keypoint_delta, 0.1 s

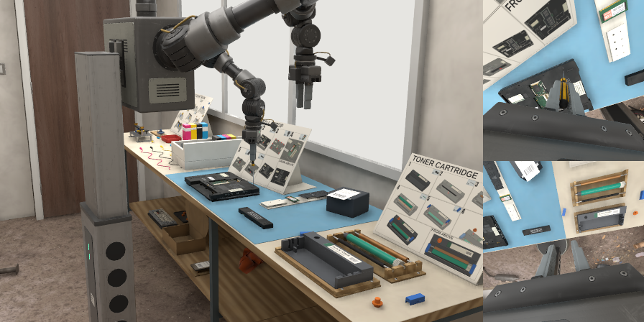R 194 216 1611, 0 100 0, 48 0 -88, 30. L 49 500 2095, 0 100 0, -17 0 -98, 14. Base. Camera 1457, 0 24 97, 100 0 0

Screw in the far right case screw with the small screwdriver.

R501500501 L499503503495500518509500482 B500500500
